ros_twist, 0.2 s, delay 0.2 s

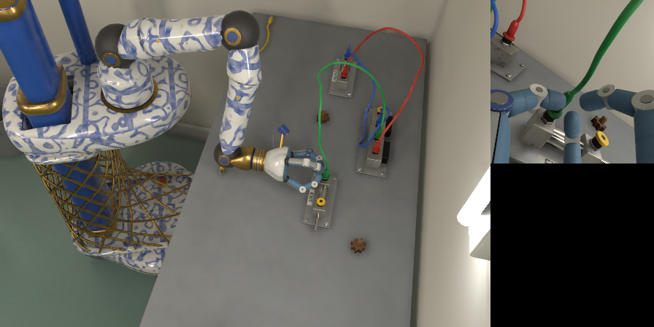R 543 -333 84, 93 -37 3, -37 -92 15, 16, tips 0 -16 133, 14 9 132, -13 8 133. Base. Camera 244 -1046 1174, 8 57 -82, 99 -14 0

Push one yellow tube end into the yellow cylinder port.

twist: {linear: {x: -0.150, y: 0.064, z: 0.008}, angular: {x: -0.23, y: 0.86, z: 0.52}}
gripper: {position: 0.033}
thumb: {thumb_x: 0.000, thumb_y: 0.005, thumb_z: -0.003}
index: {index_x: 0.000, index_y: 0.000, index_z: 0.000}
middle: {middle_x: 0.000, middle_y: 0.000, middle_z: 0.000}
cmd_vel: {linear: {x: 0.000, y: 0.000}, angular: {z: 0.00}}
